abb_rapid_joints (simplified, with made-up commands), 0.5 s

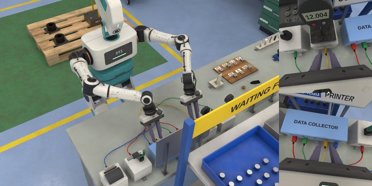R joints 100 15 -106 66 -96 67 -122, 671 -102 61, 42 -2 -91, -7 -100 0, 34. L joints 100 24 -106 66 87 -63 40, 690 172 61, 42 -3 -91, -6 -100 0, 30. Torso joints 310. Base. Camera 1410 -738 1412, -57 40 -71, 59 81 -1
T_ROB_R: MoveAbsJ [100.5,15.4,-106.4,66.1,-96.0,67.3,-122.2], v10, fine, tool0;
T_ROB_R: g_MoveTo 33.9;
T_ROB_L: MoveAbsJ [99.6,24.4,-105.6,65.5,87.0,-63.5,40.3], v10, fine, tool0;
T_ROB_L: g_MoveTo 30.4;
Set_torso [310.2];
Set_base [0.0,0.0,0.0];

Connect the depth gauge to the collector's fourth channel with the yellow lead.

T_ROB_R: MoveAbsJ [110.7,23.4,-104.3,89.5,-94.4,75.6,-109.3], v300, fine, tool0;
T_ROB_R: g_MoveTo 59.9;
T_ROB_L: MoveAbsJ [110.8,36.3,-105.6,91.5,86.6,-70.6,52.8], v300, fine, tool0;
T_ROB_L: g_MoveTo 60.4;
Set_torso [309.2];
Set_base [0.1,0.0,0.0];
